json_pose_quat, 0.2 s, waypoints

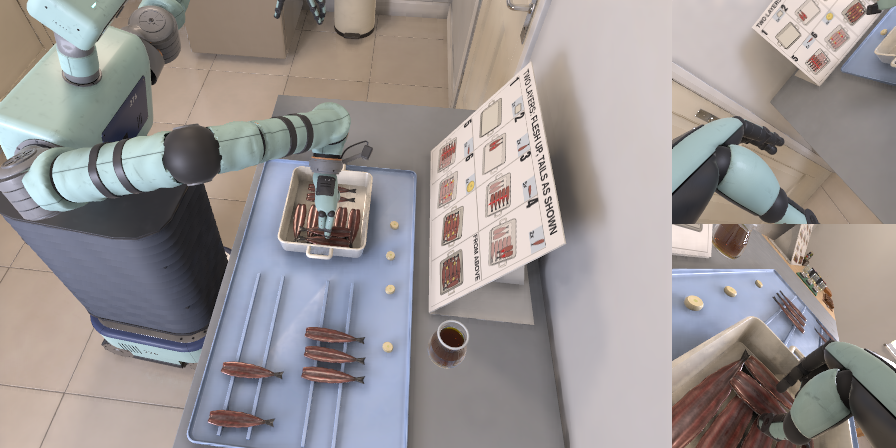R 592 -99 31, 2 -14 -99, 7 -99 14, 15, tips 12 20 104, 13 59 105, 5 36 59. L 434 323 225, 0 0 -100, -100 0 0, 81, tips 13 10 103, 18 -89 104, 3 -90 105. Base. Camera 725 -654 827, -12 58 -81, 98 20 0
{"right": {"position": [0.592, -0.099, 0.031], "rotation": [0.069, 0.997, 0.035, 0.005], "gripper": 0.015, "thumb": [0.012, 0.020, 0.104], "index": [0.013, 0.059, 0.105], "middle": [0.005, 0.036, 0.059]}, "left": {"position": [0.434, 0.323, 0.225], "rotation": [0.001, 0.707, -0.707, -0.001], "gripper": 0.081, "thumb": [0.013, 0.010, 0.103], "index": [0.018, -0.089, 0.104], "middle": [0.003, -0.090, 0.105]}, "base": [0.000, 0.000, 0.000]}

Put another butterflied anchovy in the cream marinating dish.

{"right": {"position": [0.590, -0.100, 0.049], "gripper": 0.016, "middle": [0.005, 0.036, 0.061]}}
